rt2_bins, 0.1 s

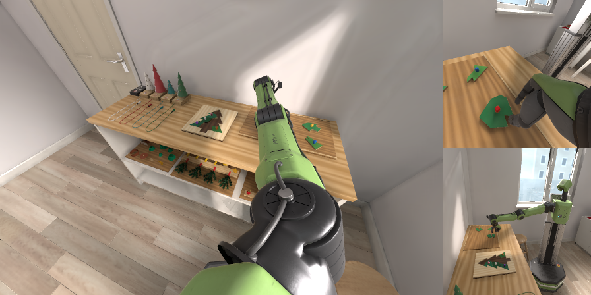R 305 -711 83, -6 -38 -92, -79 59 -19, 15, tips 15 26 125, 15 68 126, 7 43 74, -10 40 66. Base. Head -49 46. Camera 103 -61 562, 46 -52 -72, -75 -66 0

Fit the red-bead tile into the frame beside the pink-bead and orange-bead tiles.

0 127 125 126 125 132 135 216 128 128 128 128 128 128 128 128 128 128 128 128 128 128 128 128 128
